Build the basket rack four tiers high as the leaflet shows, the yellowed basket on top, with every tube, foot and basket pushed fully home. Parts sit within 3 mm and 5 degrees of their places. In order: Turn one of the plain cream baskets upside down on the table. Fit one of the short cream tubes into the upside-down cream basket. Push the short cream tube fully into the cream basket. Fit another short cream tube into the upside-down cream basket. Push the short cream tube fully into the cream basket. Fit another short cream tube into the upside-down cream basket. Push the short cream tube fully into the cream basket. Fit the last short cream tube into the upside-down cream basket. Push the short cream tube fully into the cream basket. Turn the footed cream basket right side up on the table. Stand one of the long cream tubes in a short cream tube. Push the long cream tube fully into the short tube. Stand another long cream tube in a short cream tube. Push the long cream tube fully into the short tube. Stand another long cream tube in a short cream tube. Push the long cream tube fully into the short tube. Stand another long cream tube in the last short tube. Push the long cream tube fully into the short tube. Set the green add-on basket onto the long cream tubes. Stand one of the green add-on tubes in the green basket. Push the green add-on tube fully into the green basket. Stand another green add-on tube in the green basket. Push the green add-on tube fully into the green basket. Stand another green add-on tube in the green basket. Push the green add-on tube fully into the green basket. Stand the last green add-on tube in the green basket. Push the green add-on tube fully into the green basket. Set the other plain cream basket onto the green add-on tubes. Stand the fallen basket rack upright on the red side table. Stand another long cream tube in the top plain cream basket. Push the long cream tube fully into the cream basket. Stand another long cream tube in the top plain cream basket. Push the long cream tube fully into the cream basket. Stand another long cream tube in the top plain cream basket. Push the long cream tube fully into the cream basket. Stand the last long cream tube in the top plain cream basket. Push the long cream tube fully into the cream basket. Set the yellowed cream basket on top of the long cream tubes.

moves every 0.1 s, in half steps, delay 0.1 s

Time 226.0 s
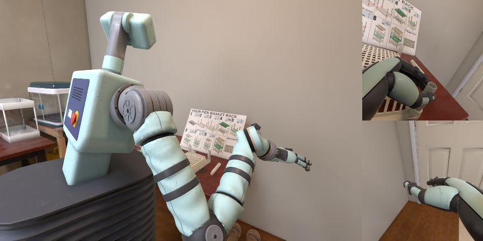C513 R589569389544566561583495444039t561560582i522612590m504612600e507577325 L502605448574529439435506424012t512476604i519451606m505451606e382591461

Rt491516487i500506494
Rt493505498m500505495
R497498503t496501501 Lt501489497i500506498m500506497
R489508515496496500500 Lt500496499i500502499m500502499
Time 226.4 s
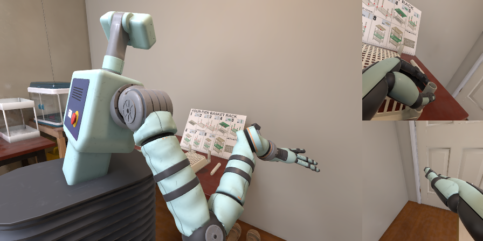C513 R589569389544566561583495444025t549586563i523620582m504628586e507577325 L502605448574529439435506424012t512476604i520451606m506451606e382591461

R483520532489490500500t498501500m500501499 Lt500501500i500499500m500499500
R472534551485486500500 Lt500501500i499498500m500499500
R462546565480482501500e503508519 Lt500501500i499498500m500498500
R457548569478478500500e505506519 Lt500502500i499498500m500498500
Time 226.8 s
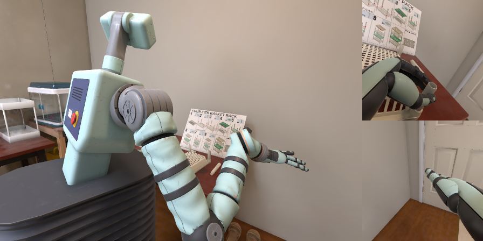C513 R584576398539572558587491452025t547587563i523621582m504629586e507578328 L502605448574529439435506424016t513478605i519449606m506450606e382591461

R452546569478476500500e503508523 L496496500t500505500i500493500m500493500
R448544569479476498500e503508525 L482492512t500510500i500488500m500487500
R444542568480476496500e503508525 L462484523502498501500t500507500i501490500
R440538566478476495500e503508525 L439472527503492499500t500503500
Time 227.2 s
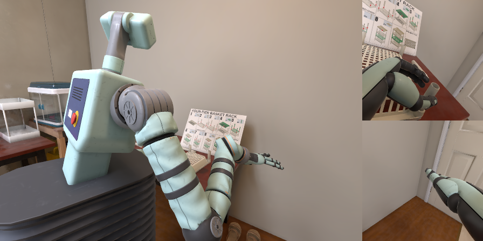C513 R573587413531580551594482470025t547587563i523621582m504629586e508580332 L500604450574530439435506424031t512484605i519440606m506440606e380590462

R436538565478474495500e502508527 L419462527501488498500
R434534561481472494500e501508524 L413458531503482499500
R431532558482472492500e501510524 L417458537505476498500
R429530557482472491500e500508526 L428462553505474498500
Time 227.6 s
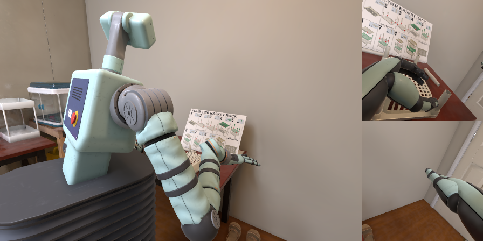C513 R559596427526586543596474493025t547587563i523621582m504629586e507582338 L483597457580531449444508418037t512486605i520437606m506436606e364584457

R428528555482472491500e500508526 L443472570505472498500
R425524551483472489500e498506525 L466486583503470497500
R423522546484472487500e498506525 L485500593503472497500
R422518541486472488500e497504523 L502508594504476500500
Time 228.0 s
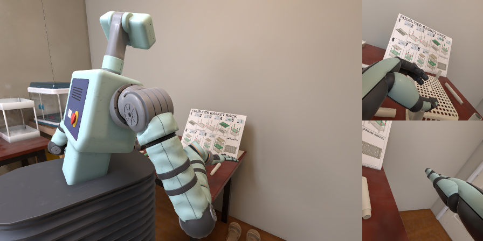C513 R542602439526590536592466517025t547587563i523621582m504629586e507584344 L473592474589531467462511408037t512486605i520437606m506436606e354579448

R421518539486472488500e497506523 L512514587504480500500
R420516536486470486500e498506521 L513512564503484499500
R420512532489470485500e498504521 L512508540500490500500
R422512526491472485500e499504519 L508502518500494500500
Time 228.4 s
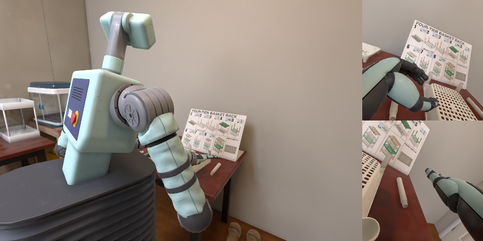C513 R525607447530590532582459540025t547587563i523621582m504629586e506586349 L475595491593532479474513404037t512485605i520437606m506436606e360583450

R426514521491474485500e497502518
R439520518493478486500e498502516
R452522512496482490500e499500513
R469520507498488495500
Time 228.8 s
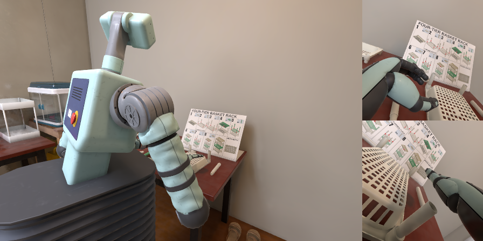C513 R510611452534588532568453557025t547587563i523621582m504629586e505587353 L475596493593531481475513404037t512485605i520437606m506436606e362584449

R484514502498494499500
R492506499
hold
R500496500500500500500
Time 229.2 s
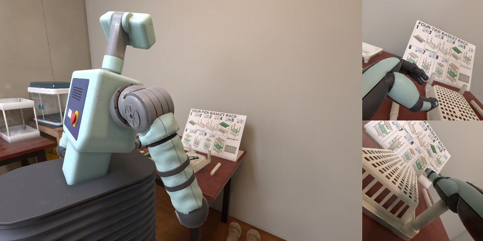C513 R506614452534588532565453560025t547587563i523621582m504629586e504587354 L476596493593532481475513404037t512485605i520437606m506436606e362584449

hold
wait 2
R501498498
R502498496
hold
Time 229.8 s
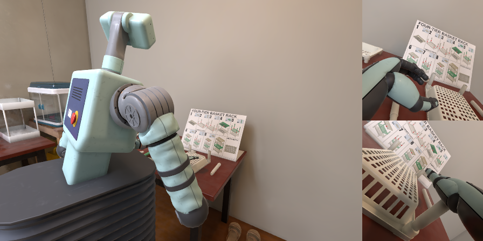C513 R507614453534588532565453560025t547587563i523621582m504629586e504587354 L475596493593532481475513404037t512485605i520437606m506436606e362584449

hold
hold
R499504497
R499508497
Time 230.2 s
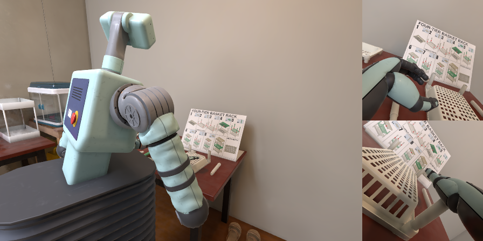C513 R507614452534588532565453560025t547587563i523621582m504629586e504587354 L476596493593532481475513404037t512485605i520437606m506436606e362584449

R499508497
R500508500501498498500
R500510500
R502510501503500499500
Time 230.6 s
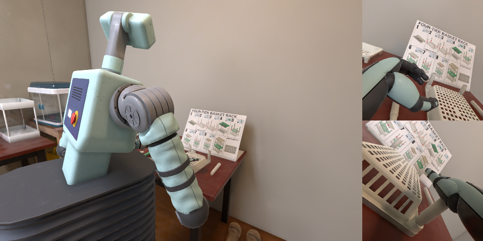C513 R507617452535588533564452560025t547587563i523621582m504629586e504587354 L475596493593532481475513404037t512485605i520437606m506436606e362584449

R500514500
R500520500 L501498498
R501526498
R501518498501500498500
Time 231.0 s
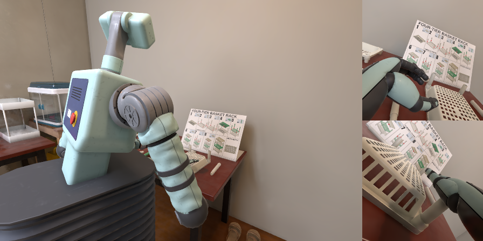C513 R507619453535587534564452560025t547587563i523621582m504629586e504587354 L475596492593531481475513404037t512485605i520437606m506436606e362584449

R501518498
R503520499e507500505
R503520499
hold
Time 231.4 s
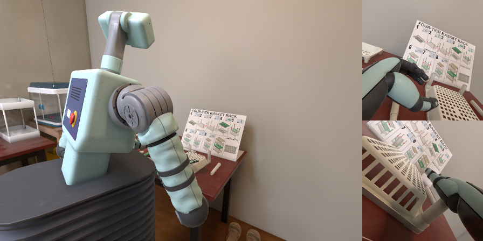C513 R507619453535588533564452560025t547587563i523621582m504629586e505587354 L475596492593531481475513404037t512485605i520437606m506436606e362584449

hold
R501492498
R501460498
R499422502e502498501
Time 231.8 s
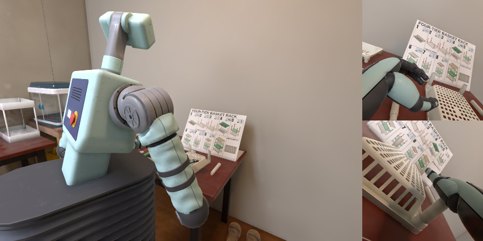C513 R507618452535588533564452560025t547587563i523621582m504629586e505587354 L476596492593532481475513404037t512485605i520437606m506436606e362584449

R496398498e503496508
R496394498e498500514
R498402499e493502521
R500426500e493504521
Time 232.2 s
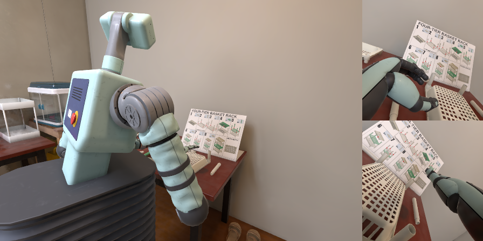C513 R507597453535587534563451560025t547587563i523621582m504629586e505587356 L475595492593531481475514404037t512485605i520437606m506436606e362584449

R501450498e494502515
R501474498
hold
hold
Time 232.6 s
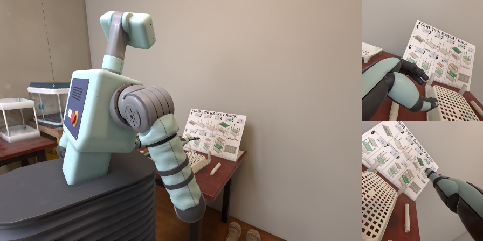C513 R507588453535587534563451560025t547587563i523621582m504629586e503587359 L476596492593531481475513404037t512485605i520437606m506436606e362584449

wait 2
Rt501500500
Rt508495502i500496504m500498502
Rt518476515i499487513m501489510
Rt513452530i498479518m501477516
Rt488431538i498474518m501468516
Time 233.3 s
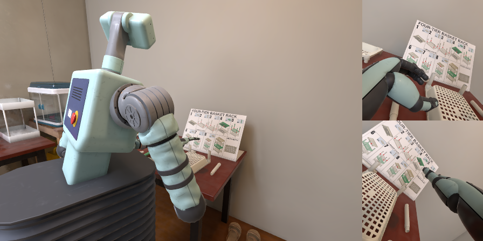C513 R507588453536587534563451560027t556581566i522616587m504625589e503587359 L476596492593532481475513404037t512485605i520437606m506436606e362584449

Rt450424527m501475510
Rt456447513i499489505m501483504
Rt471472501
Rt491488497m500497500
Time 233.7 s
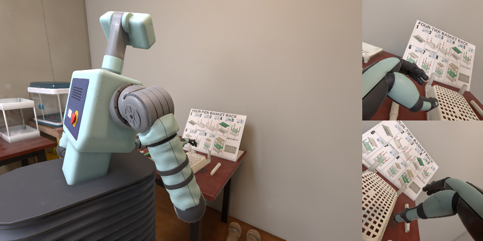C513 R507588453536587534563451560078t526501606i520591604m505593605e503587359 L476596492593532481475513404037t512485605i520437606m506436606e362584449

Rt493500500i500497501m500498500
R507502509498500499500t495508500i500489501m500493500 L495492511504500502500
R518510525496500500500t496512501i500485501m500488500 L491486527508498501500
R534516544490502502500t499511500i500487500m500488500 L485480546512494503500
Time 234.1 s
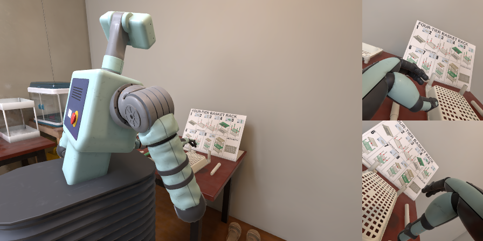C513 R508588454536587533563451560080t514494604i520585605m505587605e504587360 L475595494593532481475514404037t512485605i520437606m506436606e362583450

R549520559485502505500i500488500m500488500e523486559 L479472561517492505500
R557518567484502507500i500489500m500488500e530478569 L475468570520492504500
R561514568486504507500t500502498i500495500m500488500e527474572 L477468573520492504500
R565504568487506510500t500507499i500496500m500495500e523470575 L477466571520492504500
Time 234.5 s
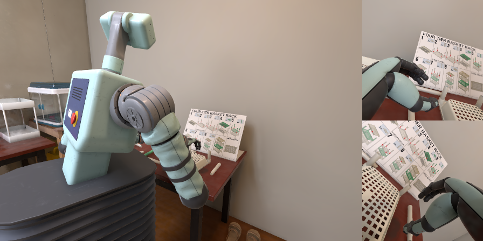C513 R518593466533591524566459564052t513505605i520568605m505572605e508585371 L471590507592537490479525405037t512485605i520437606m506436606e360582457

R565496568488508514500t500502500i500499500m500499500e522464578 L477466571520492504500
R563488567489510517500t500504500i500495500m500497499e527454581 L478468569520490504500
R561480566492510520500t500503500i500499500m500498500e538438581 L479470567520490504500
R557474560493510521500t500505500m500498500e530438573 L483476551516494502500
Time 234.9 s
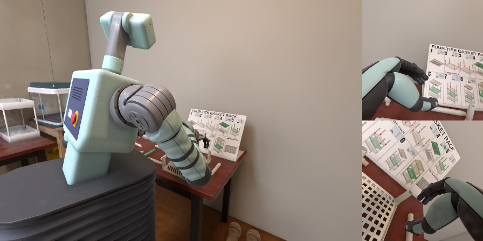C513 R532594481525596512573473563043t513509605i520564605m505566605e513577389 L466584523591541501484538409037t512485605i520437606m506436606e358580466

R548476552495510522500t500502500i501500500e516444565 L489482532510496502500
R532492537499508519500t500507499i500497499m500496499 L494488515
R518512520500504511500t500502500i500501500m500499500 L497494503502498501500
R508522508500502504500i500501500m500501500 L499496497
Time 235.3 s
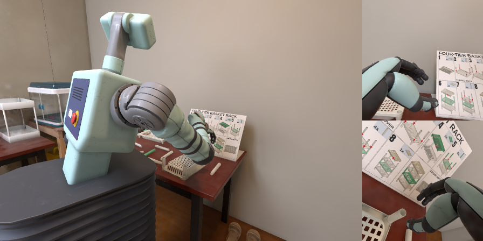C513 R541591493510599506580488558036t513514604i520562605m505563605e517565402 L463581532591542507486545412037t512485605i520437606m506436606e358578471

R502518501
R501510498
hold
hold
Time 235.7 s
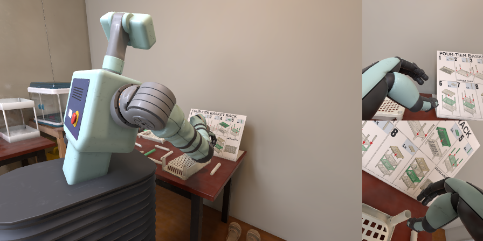C513 R542596494508600506581490557036t513515604i520563605m505564605e516564403 L463580532590542508486545412037t512485605i520437606m506436606e358578470

R499504497
R499514497
R499522497502500501500
R499526497
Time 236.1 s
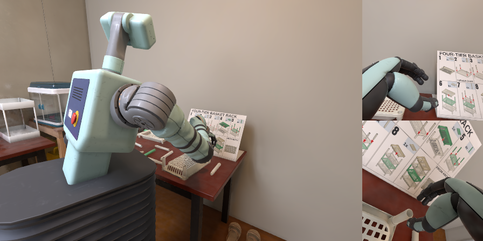C513 R542598494508599506581490557036t513515604i520563605m505564605e516565403 L463580532590542508486545412037t512485605i520437606m506436606e358578470

R499524497
R499520497
R499512497
R499504497
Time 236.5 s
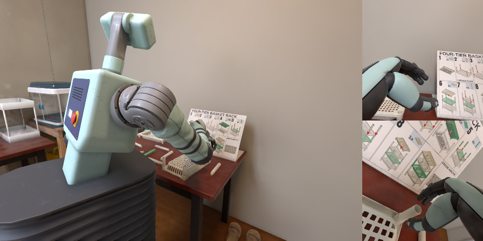C513 R542604494508599506581490557036t513515604i520563605m505564605e515566403 L463580532590542508486545412037t512485605i520437606m506436606e358578470

hold
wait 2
Rt500505500i500495500m500495500
hold
Rt500505500m500495500
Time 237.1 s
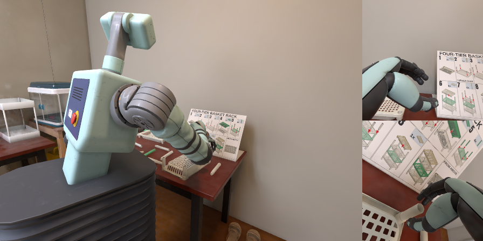C513 R542605494508599506581490557034t513516604i520562605m505563605e515566402 L463580532590542508486545412037t512485605i520437606m506436606e358578470

Rt500504500i500496500m500495500
Rt500504500i500496500m500495500
Rt500504500i500496500m500495500
Rt500504500i500496500m500495500
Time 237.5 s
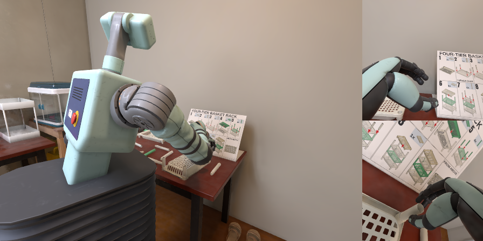C513 R542605494508599506581490557022t513521605i520556605m505556605e515566402 L463580532590542508486545412037t512485605i520437606m506436606e358578470

Rt500504500i500496500m500495500
Rt499505500i500495500m500495500
Rt499505500i500495500m500495500
Rt499500500i500495500m500501500
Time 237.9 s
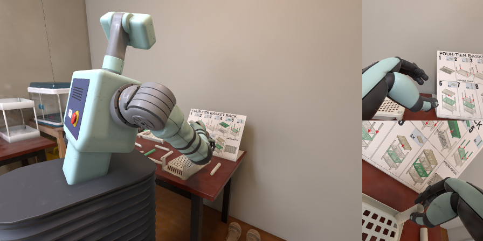C513 R542605494508599506581490557013t513525605i520552605m505551606e515566402 L463580532590542508486545412037t512485605i520437606m506436606e358578470

Rt501508497i499497499m500496498
Rt502517494i498494497m499492496
Rt502520493i498493497m499491496
Rt501515495i499494498m500493497
hold
Ri498493497
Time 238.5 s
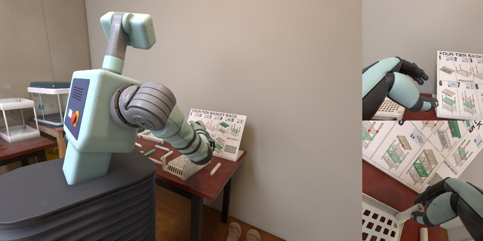C513 R542605494508599506581490557010t513527604i520550605m505550605e515566402 L463580532590542508486545412037t512485605i520437606m506436606e358578470

Rt502515495
hold
Rt502516494i499492497m499492496
R499492497503500499500
R496484494506500496500t502517494
R494468489510500491500
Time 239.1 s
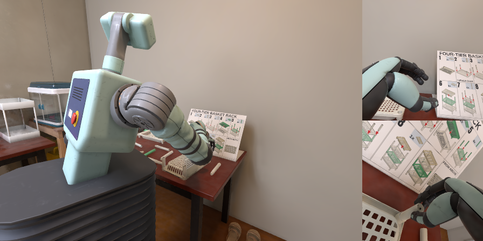C513 R542604494509599507581488557010t513528604i520550605m505550605e515566402 L463580532590542508486545412037t512485605i520437606m506436606e358578470

R489450485517500485500t502517494i498491497m500492496e509514473
R486440481520500482500t502518493m500491496e509516467
R483438478523500481500t502520492i498490496m499490495e504518465
R480436475524500479500e501518466
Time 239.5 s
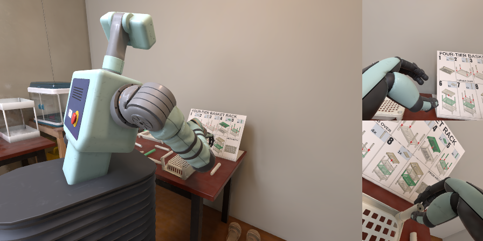C513 R540593491520596520579472555010t513528604i520550605m506549605e517570396 L463580532590542508486545412037t512485605i520437606m506436606e358578470

R478438474524500479500e501518466
R475442472524500479500e500518468
R474442468524500479500e500516468
R473442465526500478500e499514467
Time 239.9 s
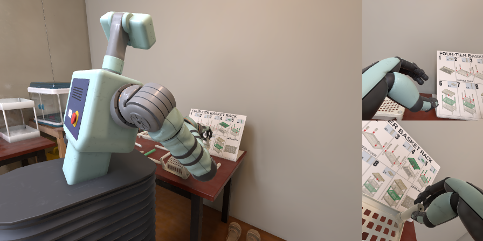C513 R535580486534586537573451548009t513528604i521550605m504549605e517574388 L463581532590542508486545412037t512485605i520437606m506436606e358578470

R471446464526500478500e499514467
R468450463526500478500e499514467
R465454459526500478500e499512465
R464458457527500477500e498512462
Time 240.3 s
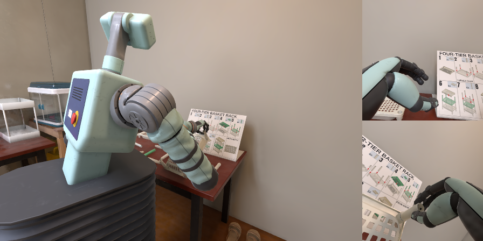C513 R529568479546571553563432536009t513528604i521550605m504549605e516578380 L463581532590542508486545412037t512485605i520437606m506436606e358578470

R463462454527500477500e498510462
R461468453529500477500e498510462
R462472452529500477500e497508464
R460478451528500475500e496508464
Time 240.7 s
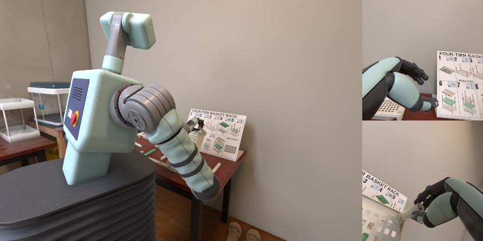C513 R521560469557550566550416520009t512528604i521550605m504549605e516580372 L463580532590542508486545412037t512485605i520437606m506436606e358578470

R460482451528502475500e495506465
R458488450529500477500e494506467
R458494450529500477500e494506467
R460500451528500475500
